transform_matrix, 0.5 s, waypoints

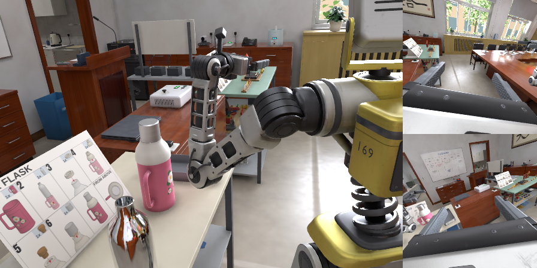R 337 -327 1309, 79 61 -7, 61 -79 2, 110. L 377 186 1267, 65 -76 -7, -76 -64 -10, 110. Base. Camera -542 475 1441, 91 -13 -40, -16 -99 -6
right matrix: 0.044 0.608 0.793 0.337 0.056 -0.794 0.605 -0.327 0.997 0.018 -0.070 1.309; gripper: 0.110
left matrix: -0.029 -0.759 0.650 0.377 -0.117 -0.643 -0.757 0.186 0.993 -0.098 -0.070 1.267; gripper: 0.110
base: 0.000 0.000 0.000

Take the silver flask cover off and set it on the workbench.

right matrix: 0.044 0.608 0.793 0.337 0.057 -0.794 0.605 -0.325 0.997 0.018 -0.070 1.309
left matrix: -0.029 -0.759 0.650 0.376 -0.117 -0.643 -0.757 0.187 0.993 -0.098 -0.070 1.267
base: 0.019 0.002 0.192
